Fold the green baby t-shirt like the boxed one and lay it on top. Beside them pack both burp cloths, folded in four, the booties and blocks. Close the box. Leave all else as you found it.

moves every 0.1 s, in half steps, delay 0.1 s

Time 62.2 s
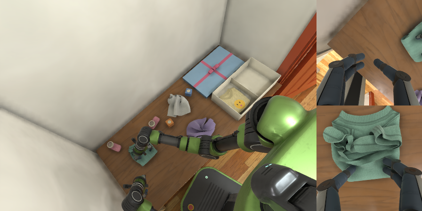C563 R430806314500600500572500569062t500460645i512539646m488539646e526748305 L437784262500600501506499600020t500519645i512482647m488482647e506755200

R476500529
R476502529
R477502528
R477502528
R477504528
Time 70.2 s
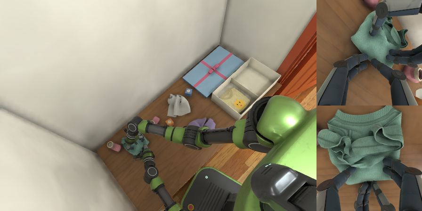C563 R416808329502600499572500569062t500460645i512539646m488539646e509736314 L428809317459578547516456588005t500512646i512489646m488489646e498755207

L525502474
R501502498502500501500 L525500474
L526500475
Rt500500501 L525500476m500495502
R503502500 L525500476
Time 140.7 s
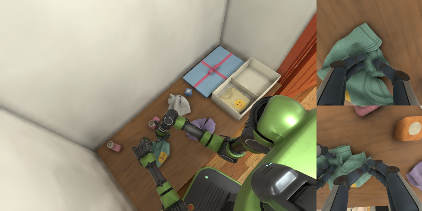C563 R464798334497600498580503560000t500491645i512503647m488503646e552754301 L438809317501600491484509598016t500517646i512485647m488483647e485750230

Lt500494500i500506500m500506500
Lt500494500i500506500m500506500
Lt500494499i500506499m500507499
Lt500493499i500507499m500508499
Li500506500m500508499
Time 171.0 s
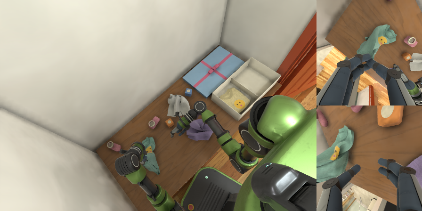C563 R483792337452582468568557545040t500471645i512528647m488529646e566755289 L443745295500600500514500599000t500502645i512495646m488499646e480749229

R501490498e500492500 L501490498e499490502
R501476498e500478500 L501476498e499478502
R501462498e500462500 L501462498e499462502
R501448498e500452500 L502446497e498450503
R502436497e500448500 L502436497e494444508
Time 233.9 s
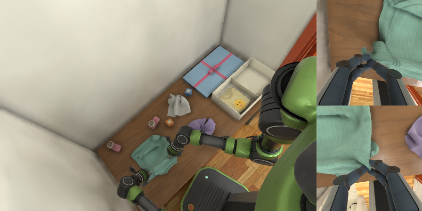C563 R483789305500600500580500560000t500491644i512502646m488502647e577714291 L438791271500600499567500575000t500503645i512493646m488499645e494715209

R513560442 L528550469502494501500
R514556445 L530548467500494500500
R511550448 L526542469500494500500
R510538457 L523534472
R507528468 L516526479
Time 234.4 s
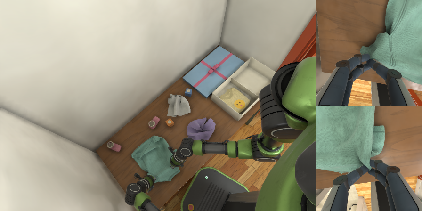C563 R485801294500600500580500560000t500492644i512503646m488502647e579713293 L444801265500600500563500578000t500503644i512493646m488499645e499715205

R504516481 L510514487499498502500
hold
hold
hold
hold
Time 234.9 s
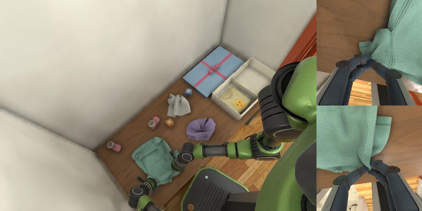C563 R485805290500600500580500560000t500492644i512503646m488502647e578714294 L446805262500600499562501579000t500503644i512493646m488499645e500715204

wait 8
R504482501 L501486498
R505462506 L500472500502498501500
R508438513 L499452502502496501500
R509424522 L495438506500494500500
R504416528 L492432511500492500500
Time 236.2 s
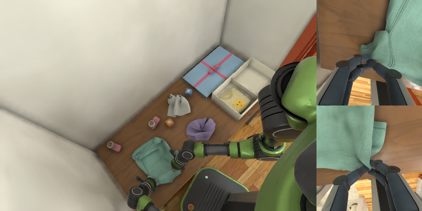C563 R486798291500600500580500560000t500492644i512503646m488502647e581713294 L446799263500600500561500579000t500503644i512493646m488499645e502715203

R499414534 L489430514500492500500
R491414538 L485432516500494500500
R485418544 L482432521500494500500
R478424549 L474436528
R470428553 L468440536
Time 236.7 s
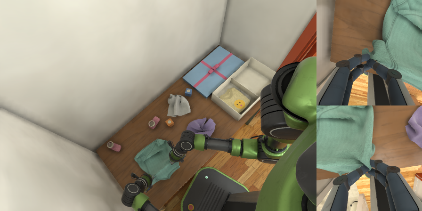C563 R485780299500600500580501560000t500492644i512503646m488502647e583712291 L443785266500600500557501582000t500503644i512493646m488499645e502715202

R465436556 L462446541
R460442560 L458452546
R454452565 L454460551
R450460567 L452468551
R447476568 L450480553
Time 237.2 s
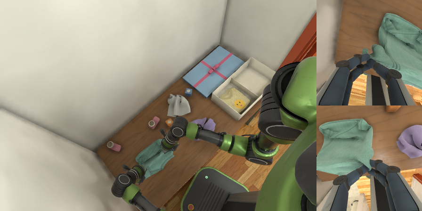C563 R476767312500600500580500560000t500492644i512502646m488502647e573714292 L434774276500600500556501583000t500503644i512493646m488499645e494715209

R444490568 L452492551
R441508568 L454506548
R442520567 L458516546
R442532564 L460526543
R444540561 L462532541
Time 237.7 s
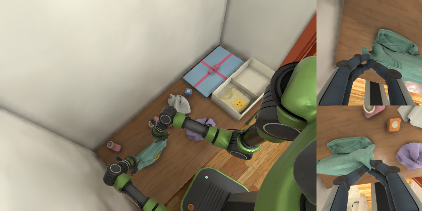C563 R463768326500600500580500560000t500492644i512502646m488502647e557715298 L424774287500600499556500583000t500503644i512493646m488499645e483712218

R446548555 L464538538
R450556550 L465544536
R456568542 L469548532
R464576535 L472552527
R470584527 L476554522
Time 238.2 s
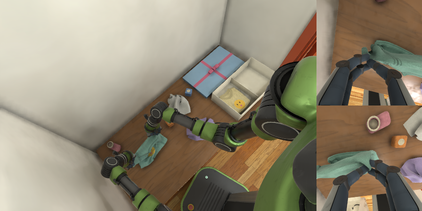C563 R452779338500600500580500560000t500492644i512502646m488502647e543712306 L417783295500600499556501583000t500503644i512493646m488499645e473708227

R474586521 L481554518
R482584514 L486552512
R487578508 L491548508
R493564502 L495540504
R497550500 L496530502
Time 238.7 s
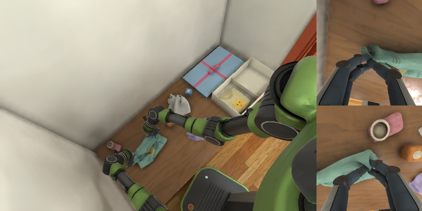C563 R447797342500600500580500560000t500492644i512502646m488502647e532709312 L413794299500600499556501583000t500503644i512493646m488499645e464702234

R501530498
hold
L502502497
hold
hold
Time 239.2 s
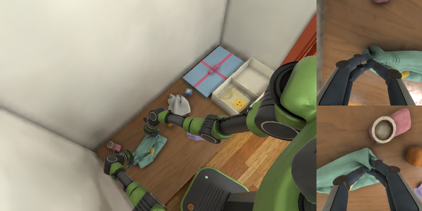C563 R446802342500600500580500560000t500492644i512502646m488502647e528707314 L412797300500600500556501583000t500503644i512493646m488499645e461699237

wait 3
Rt500521489m500482490
Rt500516492i500490494m500488493
Rt500501498i500504499m500503498
Rt500489501i500516501m500515500
Rt500486502i500518501m500518500
Rt500486502i500515501m500516501
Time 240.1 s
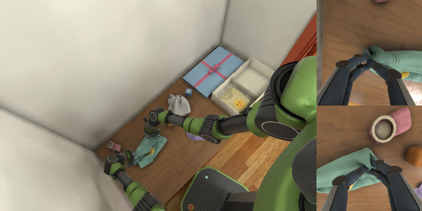C563 R447802342500600500580500560001t500489644i512507645m488507646e529707314 L413798300500600500556501583000t500503644i512493646m488499645e461699237

Rt500491501i500507501m500508501
Rt500495500i500502500
hold
Rt500501500
Rt500504500
Rm500499500
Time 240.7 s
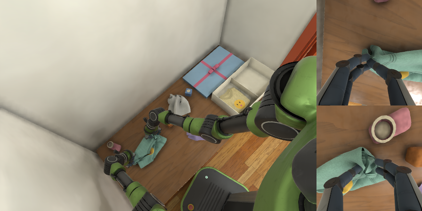C563 R447802342500600500580500560031t500473646i512521646m488522647e529707314 L412798300500600500556501583000t500503644i512493646m488499645e461699237

Rt500504499
R501486498
R501472498
R502452497t500502500
R506436495
